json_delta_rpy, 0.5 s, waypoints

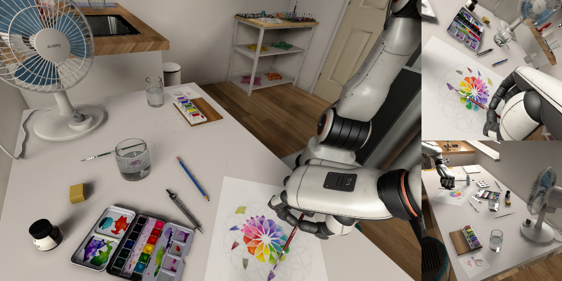R 396 150 42, -19 -10 -98, 47 -88 0, 0, tips 24 56 155, 27 77 156, 9 64 89, -15 61 80, -31 57 75. Base. Camera 686 247 436, -41 -66 -63, -87 48 7

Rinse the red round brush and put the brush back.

{"arm": {"position": {"x": 1.6, "y": -5.4, "z": 14.0}, "rotation": {"roll": -0.2, "pitch": 0.5, "yaw": -0.1}, "thumb": {"thumb_x": 1.6, "thumb_y": 5.2, "thumb_z": -3.0}, "index": {"index_x": 0.9, "index_y": -5.1, "index_z": -2.7}, "ring": {"ring_x": 0.6, "ring_y": 0.1, "ring_z": 0.2}, "little": {"little_x": 0.8, "little_y": 0.0, "little_z": 0.4}}, "base": {"forward": 0.0, "left": 0.1, "turn_left": 0.0}}
